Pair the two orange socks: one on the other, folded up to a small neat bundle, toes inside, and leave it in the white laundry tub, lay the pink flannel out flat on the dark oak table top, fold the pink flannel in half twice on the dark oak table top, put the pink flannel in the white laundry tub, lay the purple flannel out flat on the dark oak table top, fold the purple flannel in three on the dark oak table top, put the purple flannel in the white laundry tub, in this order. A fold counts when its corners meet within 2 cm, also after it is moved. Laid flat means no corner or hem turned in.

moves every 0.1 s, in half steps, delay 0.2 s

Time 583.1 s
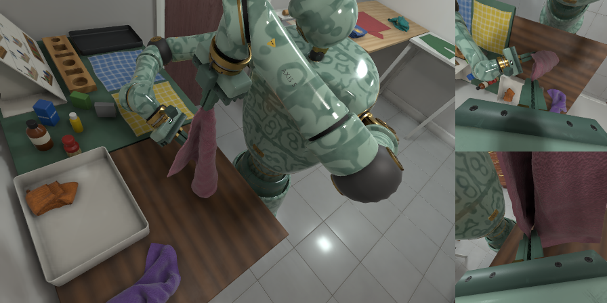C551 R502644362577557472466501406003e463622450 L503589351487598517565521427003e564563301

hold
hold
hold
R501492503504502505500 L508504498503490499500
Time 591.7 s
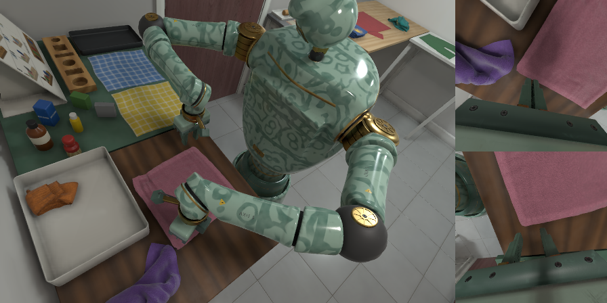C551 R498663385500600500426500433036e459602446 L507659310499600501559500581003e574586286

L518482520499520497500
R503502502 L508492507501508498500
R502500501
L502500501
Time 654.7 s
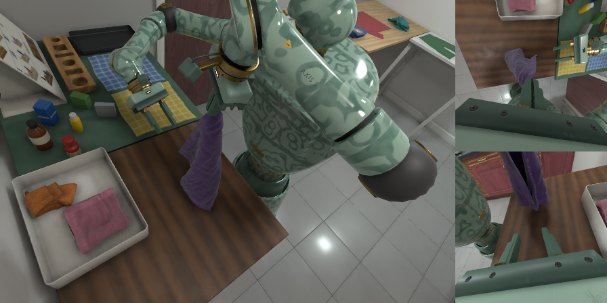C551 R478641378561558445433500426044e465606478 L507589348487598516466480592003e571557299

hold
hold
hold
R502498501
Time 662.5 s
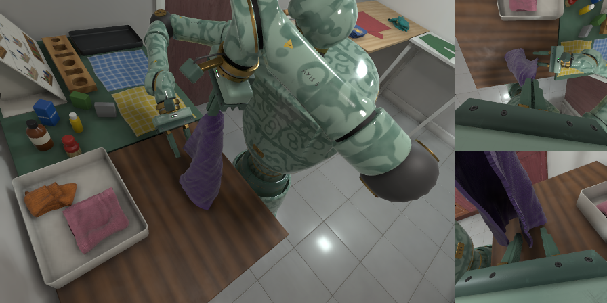C551 R495645359543557431415500447038e462608469 L507589348487598516466480592003e571557299

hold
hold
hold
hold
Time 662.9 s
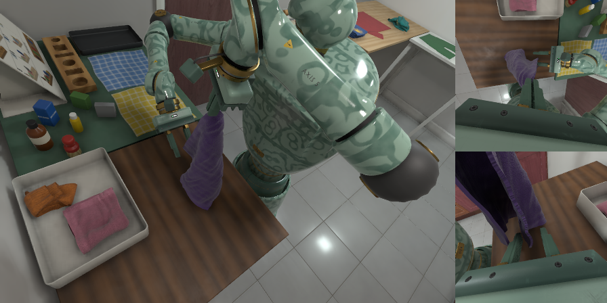C551 R495645359543557431415500447038e462608469 L507589348487598516466480592003e571557299

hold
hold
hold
R500498500500500500462
hold
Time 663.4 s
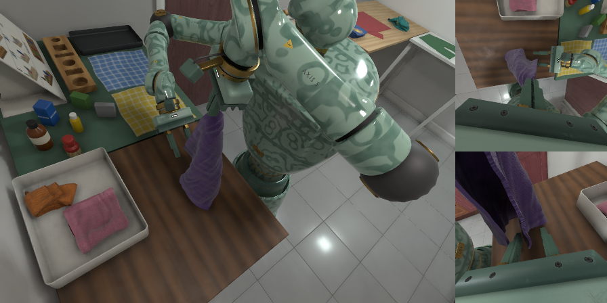C551 R495645359543557431415500447038e462608469 L507589348487598516466480592003e571557299

hold
R502500501
hold
hold
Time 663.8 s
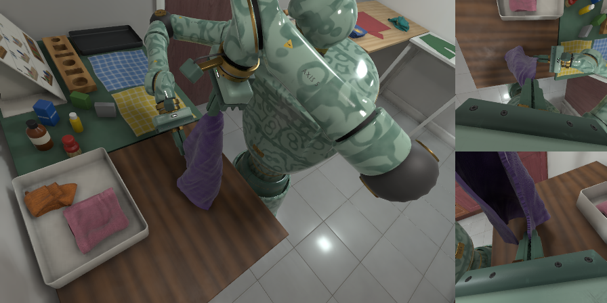C551 R495645358543557431415500447003e462608469 L507589348487598516466480592003e571557299

hold
hold
hold
hold
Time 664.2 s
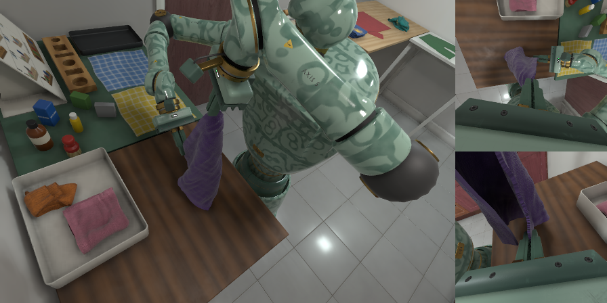C551 R495645359543557431415500447003e462608469 L507589348487598516466480592003e571557299

R502492504505500503500 L507504500499506502500
R504482509509498508500 L514510497500516504500
R506470517517496515500 L525516494499528506500
R507460523524496519500 L534524494498538508500
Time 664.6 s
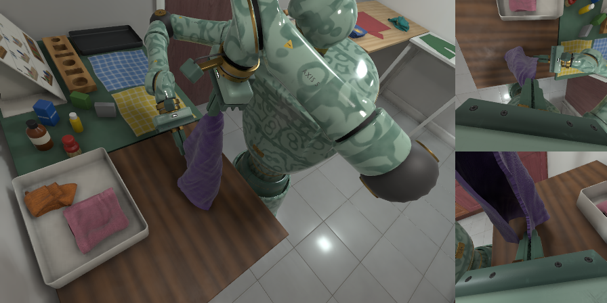C551 R495644359542560432415500447003e462606469 L507590348486598516470480593003e572558297

R509454528529496522500e490436478 L542530492495544509500
R513450533532496521500 L548532494494546510500
R516444540533496522500 L555534493494548510500
R520440545533494522500 L564536494496548511500
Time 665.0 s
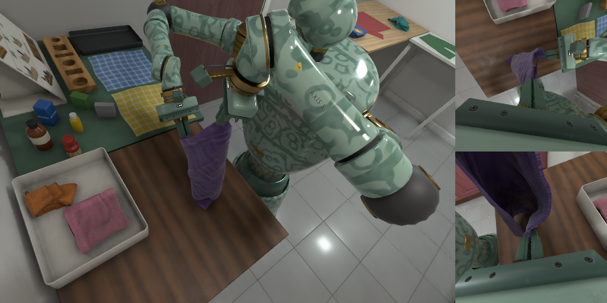C551 R497636364534576445416498445003e460594465 L515596346485597518499481598002e576566290

R524436549533494522500 L571540494496548511500
R528434554533494522500 L576540494494548510500e537556466
R528434554532494521500 L576540497494548510500e539554470
R530438555533492519500 L577540499494548510500
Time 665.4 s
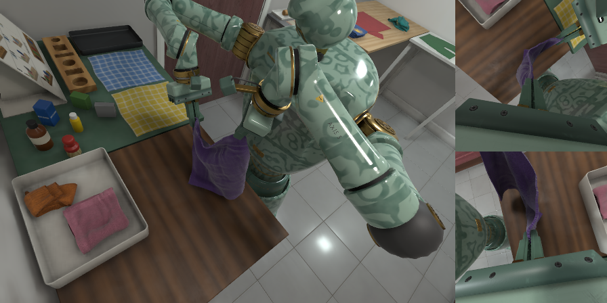C551 R501625373523590462418498443003e461583461 L527603345483597520530486594002e583574284

R539450556533492519500 L577534511494546506500
R550464557530494516500 L576526524496542500500
R556486554528496512500e518450462 L570520535499536495500
R553504548524496510500e516462458 L558518539501530491500
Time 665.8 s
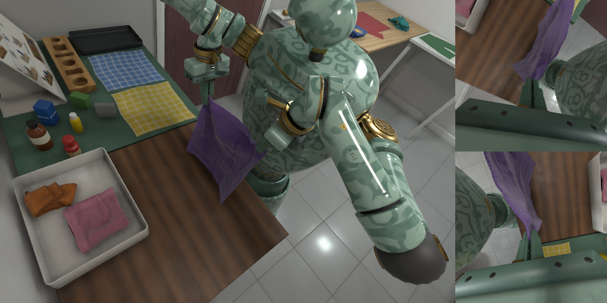C551 R509612386508599487421498439003e465565453 L545612346484596522565494576002e592585278

R530522525518496506500 L531526523501520494500
R497532501512498500500 L499532497503510499500
R464536474504498500500 L464532471505502508500
R441536455497498501500 L440532453504500516500e522572490
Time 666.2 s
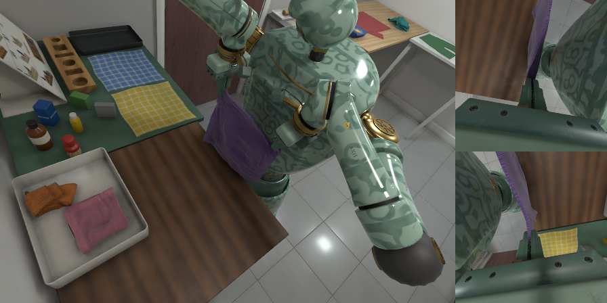C551 R517615394501600502422503438003e467561445 L554617352492597524578491562002e591589278

R426538444495500501500 L426536440506498522500e526584495
R421544441495500501500 L420540436506496522500e526584499
R420550439 L419546433507498516500e516580507
R422558440496500502500 L420554436507498511500
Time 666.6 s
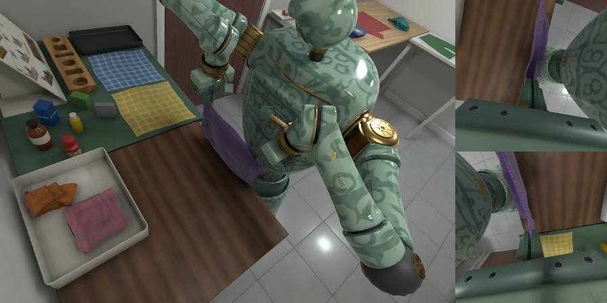C551 R504623384501600502422502438003e464567444 L541625341481594528579497562002e596605276

R424566443 L423562438506498510500
R428572445 L425568442505498508500
R431576447497498501500 L429574444505498508500
R435580449 L432578446505498508500
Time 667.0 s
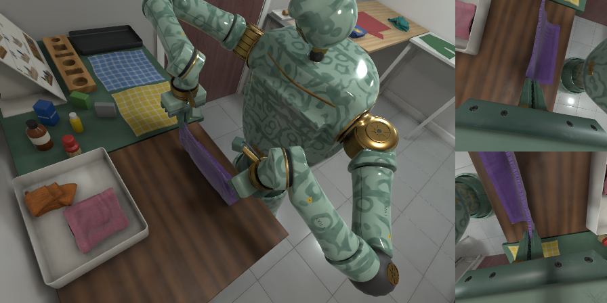C551 R487635371501600501421501438003e462574437 L525637328474591533578499562002e597621280

R441582455 L436580448503498507500e482564534
R448582462 L440580453502498504500
R461580472 L449578460501500503500
R471576478 L458574468
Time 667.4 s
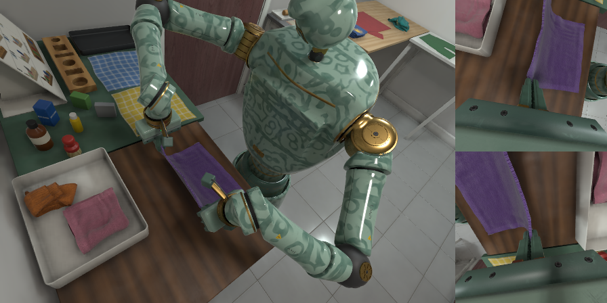C551 R474652360501600501422501438003e461585429 L511655316471588537578499562002e593634286

R481566484 L471564478
R486556489 L481552484
R491538492 L487534490
R496524495 L493520496
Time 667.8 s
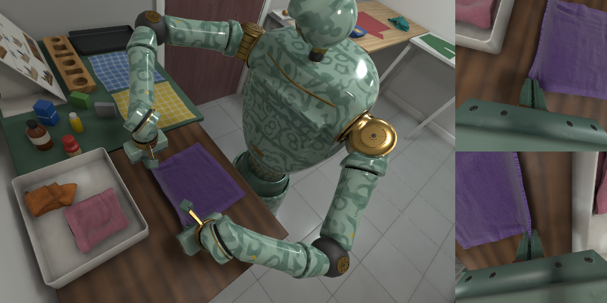C551 R468668355501600501422501438003e462594424 L503670310471588538578499562002e590640291

R498510499 L498508496
L501502498
hold
hold
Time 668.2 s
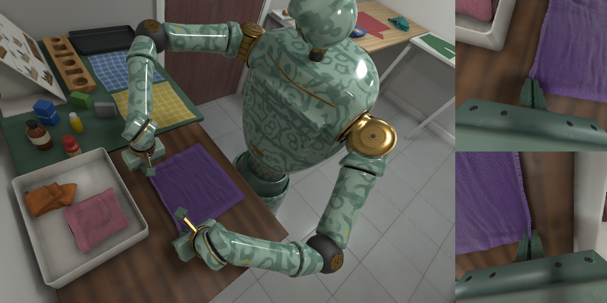C551 R466673354501600500422501438003e462596423 L502674309471588537578500562002e589641293

R498498499500500500527 L499496497500500500528
R492492498 L495492492
R486480496 L493480489
R486466496 L496466488498500499500
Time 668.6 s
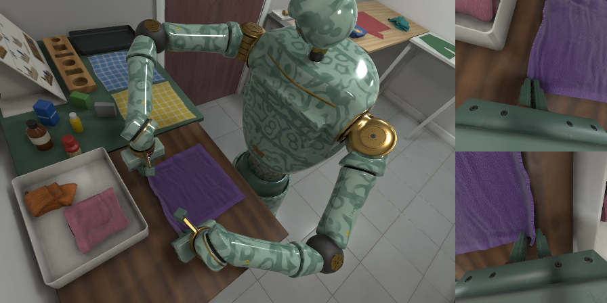C551 R466672354501600500422501438030e462595423 L501673308471588537578500562031e589641292

R497452505 L507454497493500496500
R512444514 L522446511488500493500
R532446528 L539446528482500487500
R546450539 L556452543479500481500e501456475
